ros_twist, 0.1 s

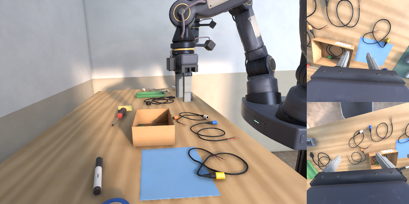R 445 -15 262, 0 0 -100, 0 100 0, 110. L 502 270 171, 0 0 -100, -27 96 0, 53. Camera 543 812 289, 9 -97 -25, -100 -8 -4

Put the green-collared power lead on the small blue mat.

right_twist: {linear: {x: 0.000, y: 0.000, z: 0.000}, angular: {x: 0.00, y: 0.00, z: 0.00}}
right_gripper: {position: 0.110}
left_twist: {linear: {x: 0.141, y: -0.119, z: -0.134}, angular: {x: 0.02, y: 0.06, z: 0.29}}
left_gripper: {position: 0.044}
